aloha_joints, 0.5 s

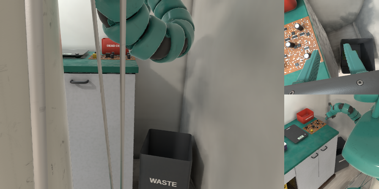R joints 4 12 31 31 64 -37 32, 674 -288 813, 51 -11 -85, -14 -99 4, 46. Torso joints 506. Camera -286 -189 899, 94 -11 -31, -10 -99 4
[0.065, 0.212, 0.533, 0.541, 1.115, -0.652, 0.567, 0.42, 0.506]

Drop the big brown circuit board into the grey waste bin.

[-0.273, 0.226, 0.529, 0.485, 0.987, -0.662, 0.552, 0.42, 0.503]
